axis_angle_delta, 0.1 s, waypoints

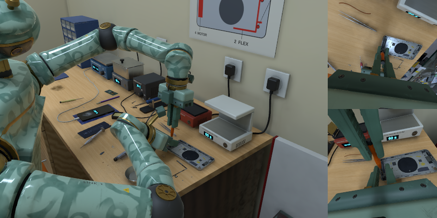R 572 73 26, 74 35 -58, 44 -90 0, 18. L 576 77 95, -12 -6 -99, 44 -90 0, 10. Base. Camera 346 -630 529, 24 85 -46, 96 -28 -2

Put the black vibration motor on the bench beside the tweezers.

right position: 0.0 0.0 -0.4; rotation: -0.71 0.69 0.13 0.5
left position: 0.1 -0.1 0.0; rotation: -0.92 0.38 -0.03 0.5; gripper: 0.1
base: 0.0 0.0 0.1
